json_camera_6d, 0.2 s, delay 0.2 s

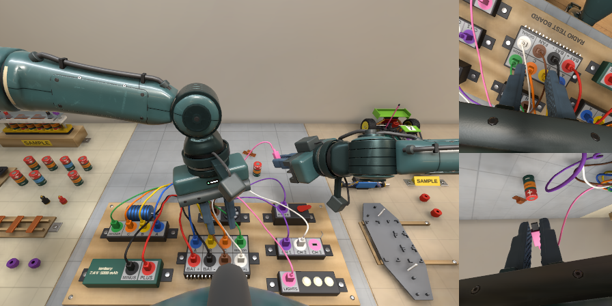R 122 19 529, -46 5 89, -80 41 -44, 12. L -15 124 399, 13 87 48, -97 22 -13, 26. Base. Head 0 43. Camera 1295, 0 -73 -68
{"right": {"position": [0.122, 0.019, 0.529], "rotation": [0.391, 0.909, 0.146, -0.798, 0.414, -0.438], "gripper": 0.012}, "left": {"position": [-0.015, 0.124, 0.399], "rotation": [0.215, 0.443, -0.870, -0.968, 0.218, -0.128], "gripper": 0.026}, "base": [0.000, 0.000, 0.000], "head": [0.000, 0.752]}

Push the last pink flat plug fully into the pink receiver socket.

{"right": {"position": [0.027, 0.031, 0.516], "rotation": [0.390, 0.909, 0.147, -0.798, 0.413, -0.439], "gripper": 0.000}, "left": {"position": [-0.094, 0.090, 0.429], "rotation": [0.313, 0.300, -0.901, -0.928, 0.299, -0.222], "gripper": 0.026}, "base": [0.000, 0.000, 0.000], "head": [0.000, 0.752]}
